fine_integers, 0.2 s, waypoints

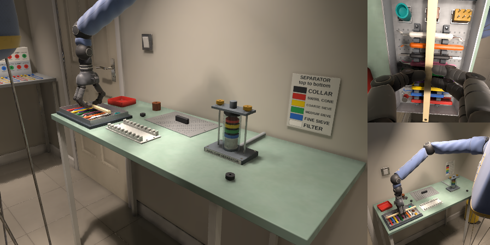R 795 -23 899, 2 -2 -100, -80 60 -3, 11, tips 0 -18 158, 15 15 159, -15 15 159. Base. Camera -481 -652 1267, 94 12 -32, 13 -99 0
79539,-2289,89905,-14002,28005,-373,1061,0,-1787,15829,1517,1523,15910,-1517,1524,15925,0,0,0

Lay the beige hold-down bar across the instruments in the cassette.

79558,-2279,89160,-14089,27876,-408,0,0,-1002,15436,1517,856,15558,-1517,852,15581,1,-1,0
